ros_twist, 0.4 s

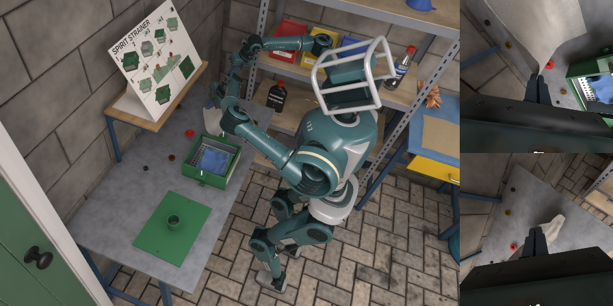R 597 -293 231, 44 6 -90, -54 -78 -31, 2. L 594 -67 184, 52 6 -85, -68 63 -37, 2. Base. Camera 40 942 1228, 25 -60 -76, -88 -47 9

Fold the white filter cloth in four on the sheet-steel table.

right_twist: {linear: {x: -0.062, y: 0.027, z: 0.072}, angular: {x: 0.04, y: 0.06, z: -0.09}}
right_gripper: {position: 0.000}
left_twist: {linear: {x: -0.030, y: 0.020, z: 0.047}, angular: {x: 0.03, y: 0.04, z: -0.06}}
left_gripper: {position: 0.005}
cmd_vel: {linear: {x: 0.000, y: 0.000}, angular: {z: 0.000}}
